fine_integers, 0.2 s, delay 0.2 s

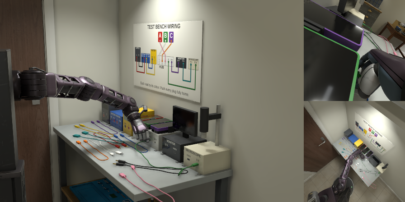R 331 -632 26, 2 -24 -97, -99 -12 1, 3, tips 10 28 89, 15 49 91, 6 38 53, -8 37 47, -19 35 43. Base. Camera -1184 -253 523, 95 -25 -19, -26 -97 0
33138,-63201,2604,22120,-19638,2595,301,981,2804,8929,1525,4912,9119,555,3818,5299,-831,3672,4709,-1886,3529,4294,0,0,0

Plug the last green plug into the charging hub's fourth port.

33312,-63698,2588,22149,-19594,2604,0,1872,5038,7471,2079,2716,7422,557,3816,5308,-835,3674,4712,-1862,3527,4300,-8,-12,-2
